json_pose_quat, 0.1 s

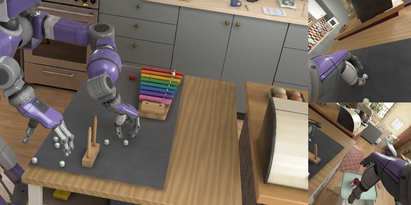R 388 -434 1097, 0 0 -100, 100 0 0, 96, tips 15 -12 123, 21 106 124, 4 106 125, -13 107 122. L 540 -68 932, 0 0 -100, -81 -59 0, 26, tips 15 -26 124, 24 -67 125, 6 -67 125, -10 -40 66. Base. Camera 723 -1346 1767, -7 88 -48, 98 14 12
{"right": {"position": [0.388, -0.434, 1.097], "rotation": [0.000, 0.707, 0.707, 0.000], "gripper": 0.096, "thumb": [0.015, -0.012, 0.123], "index": [0.021, 0.106, 0.124], "middle": [0.004, 0.106, 0.125], "ring": [-0.013, 0.107, 0.122]}, "left": {"position": [0.540, -0.068, 0.932], "rotation": [0.001, 0.891, -0.454, 0.000], "gripper": 0.026, "thumb": [0.015, -0.026, 0.124], "index": [0.024, -0.067, 0.125], "middle": [0.006, -0.067, 0.125], "ring": [-0.010, -0.040, 0.066]}, "base": [0.000, 0.000, 0.000]}

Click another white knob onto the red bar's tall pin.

{"left": {"position": [0.541, -0.069, 0.920], "gripper": 0.025, "index": [0.024, -0.067, 0.126]}}
